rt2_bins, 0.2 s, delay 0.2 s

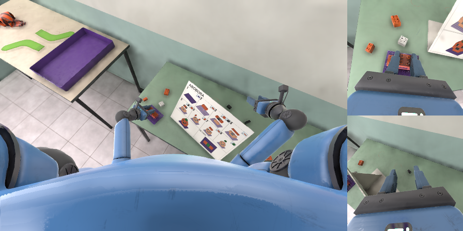R 448 -399 298, 76 6 -65, 8 -100 0, 46. L 500 148 85, 55 -52 -65, -69 -72 0, 30. Base. Camera 90 0 891, 41 0 -91, 0 -100 0

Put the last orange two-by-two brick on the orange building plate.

0 128 128 128 128 128 128 130 129 128 126 128 128 128 255 128 128 128
